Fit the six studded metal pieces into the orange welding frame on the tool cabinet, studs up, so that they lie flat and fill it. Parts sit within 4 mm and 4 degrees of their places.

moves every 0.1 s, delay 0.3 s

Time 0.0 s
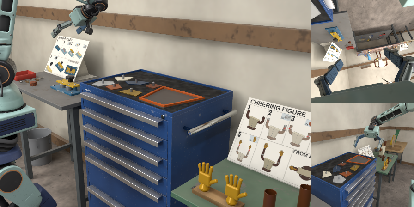C518 R394550650432556548443500418138e369487574

hold
B505500499
B518501497
B533502494
B546503491
B552503490
B550503490
B541502492
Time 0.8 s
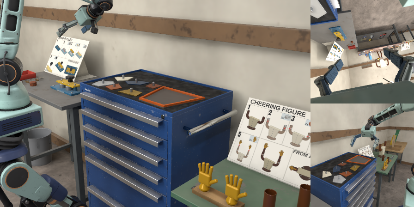C518 R404550659433556549441501419138e377487583

B528501495
hold
hold
hold
hold
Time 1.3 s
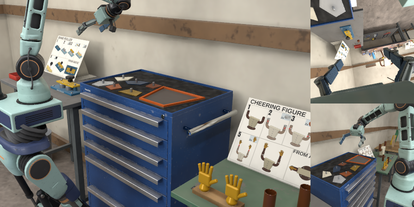C518 R419551673434556551439500421138e389487597

hold
hold
hold
R502504501502496497500
R504508502505491494500
R507514503508484490500
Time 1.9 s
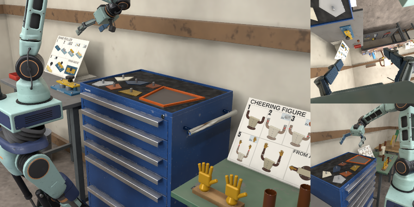C518 R418550672434556551439500421138e389487597

R509519504511478486500
R512525505514473482500
R514528506516469478460
R514529506517467477460
R514529507518467477460
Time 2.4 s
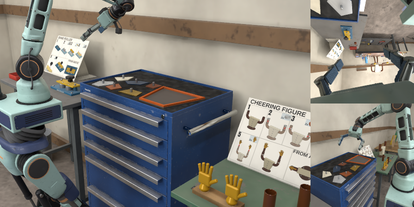C518 R421556673432560542461518410138e396489600

R514529506517468478460
R515529506517467477460
R515530507517467477460
R515529507517467477460
R515529506518467477460
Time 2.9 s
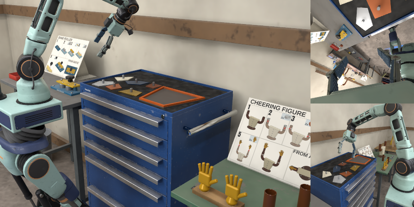C518 R429574677442579522539550423094e406494606

R515528506518467477500
R514528507517467477500
R515528507517468478500
R513525506515472480500
R511521505513476483500
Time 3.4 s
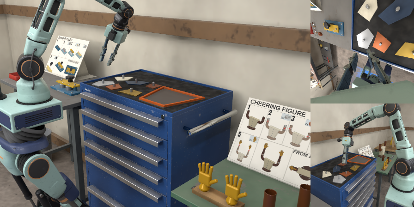C518 R437588680464591521588541476031e406493606

R508515504510481487500
R506511502507487490500
R504507501505492494500
R502503501503495497500
R501502501
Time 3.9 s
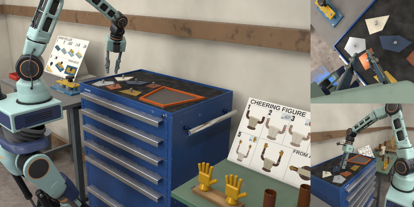C518 R444602684483593532594506533032e406493603

R500501501500500499500
R500500500
hold
hold
hold
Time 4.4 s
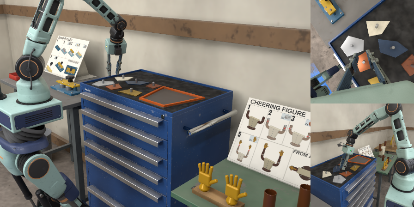C518 R445603684485593534592500539032e406493603

R502505494
R503509487
R504506483
R504502482
R503500486
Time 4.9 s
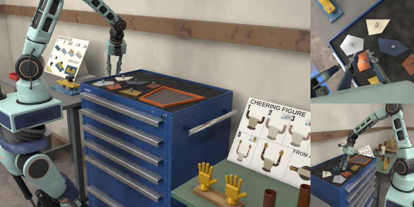C518 R445605681486593534592500539032e406493602

R502501492
R501502496500500500500
hold
R500501500
R500501500
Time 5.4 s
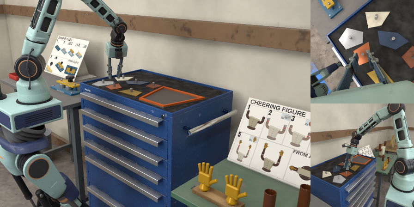C518 R447606675486593535592500539032e405492600

hold
R500501500
hold
hold
hold
R499509501
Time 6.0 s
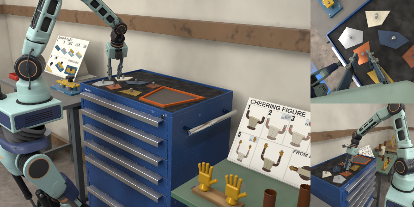C518 R447606675486593535592500539032e405492599

R499519503
R499520503
R499515502
R499509501
R500504501500500500468
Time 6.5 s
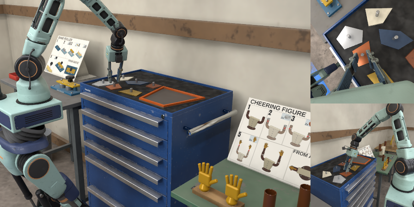C518 R447613676485593535592500539032e409494601

R500502500
R500501500
hold
hold
hold
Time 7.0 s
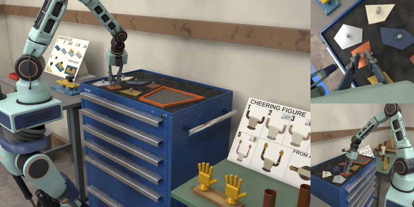C518 R446615676485593535592500539013e411495601

hold
R500494500
R500487500
R503479498500505500500
R507475494500511500500
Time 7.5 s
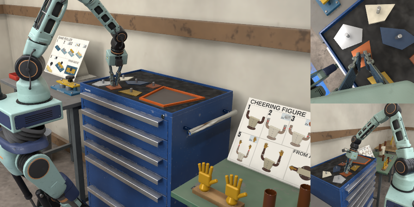C518 R446615676485593534592500539012e411495601

R511479489500518500500
R516485485500524500500
R520491482500531500500
R523495479500536500500
R524497479500538500500
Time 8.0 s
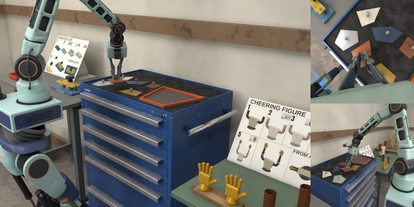C518 R451604672495593537599500514012e400490598

R525498479500538500500
R525499479500538500500
R524499479500539500500
R524499479499539500500
R525499479499539500500
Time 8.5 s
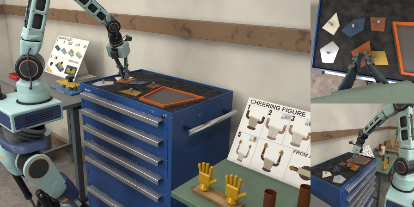C518 R464603660520593532584500446012e391487598

R525499480500538500500
R525500480500539500500
R525499480500539500500
R525499480500538499500
R525499481500536499500
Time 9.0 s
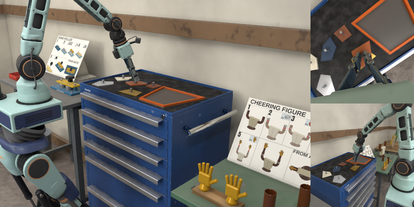C518 R478603649536593510526501403012e392488603

R523500482500534500500
R519500485500529500500e518509513
R516501488499524499500
R513504489499519499500
R509509493500514499500
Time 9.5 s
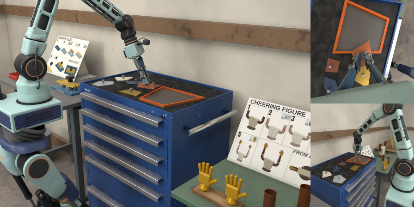C518 R490603639534593486461501408012e401493611

R506510495501510499500
R504508496500507500500
R503506498500504500500
R501505499
R500503500
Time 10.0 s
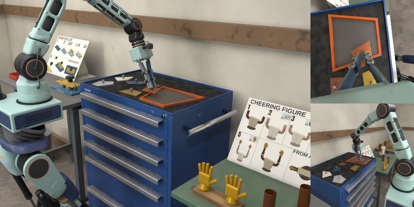C518 R495607635530593478440501420012e407496616

R499501500
R500501500
R500500500
hold
hold
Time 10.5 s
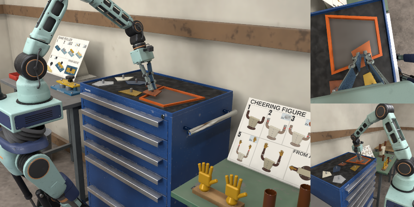C518 R496610635530593477438501422012e408498617

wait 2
R500493500
R500487499
R500486498
R500490495500501500500
R500494492
R500495489
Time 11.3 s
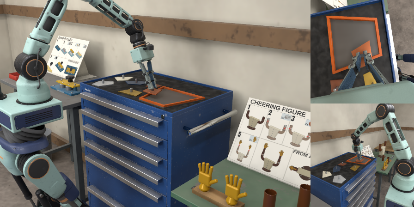C518 R496607635530593477438501422012e407497617

R500495487
R501496486
R501499487
R500502489
R500506492
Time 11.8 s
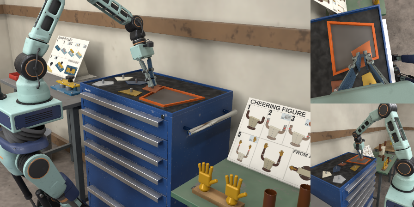C518 R496603630530593477437501422012e406495614

R500509494
R500510496
R500508497500501499500
R500507498
R499505500500500500500
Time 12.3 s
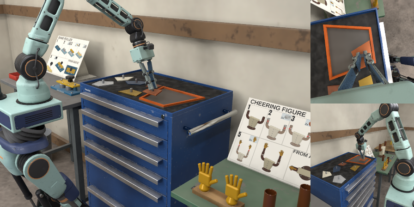C518 R496607624530593477437501422012e406495613

R499503500
R500501500
R500501500
hold
hold
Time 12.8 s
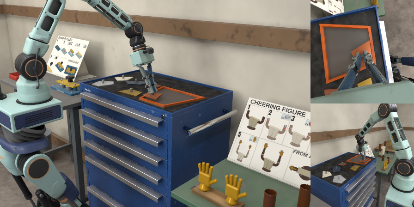C518 R496610624530593477437501422012e407496613

hold
hold
R500501501
R500503501
R500504500
R499505500
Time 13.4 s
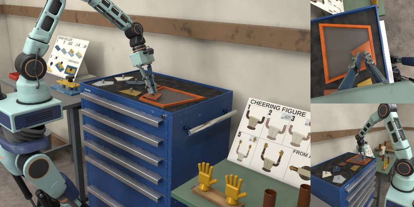C518 R496611624530593477437501422012e408496614

R499504500
R499502500
R499501500
R498501500
R499501500
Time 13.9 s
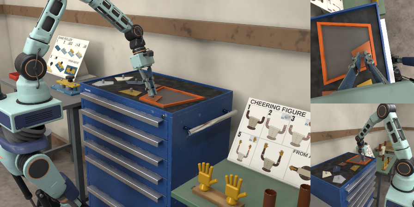C518 R496613624530593477437501422012e408497614

R500501500
R500501500
hold
hold
R499501500500500500510
